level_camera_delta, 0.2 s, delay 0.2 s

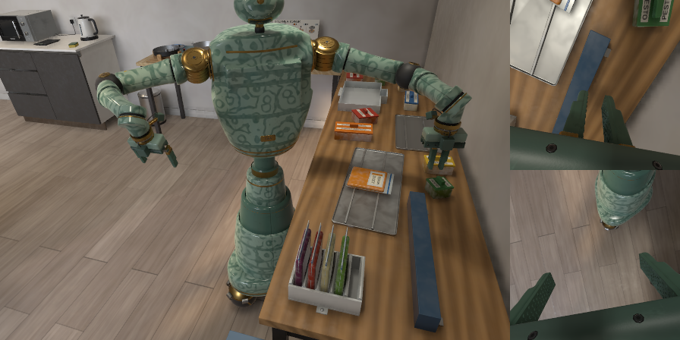R -360 608 997, 10 94 33, 95 0 -30, 110. L 532 617 910, 0 100 -1, 99 0 -14, 20. Base. Camera 1702, -3 55 83, 100 6 0

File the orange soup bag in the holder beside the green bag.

R499500500500500500500 L499499500500500500500 B457563525
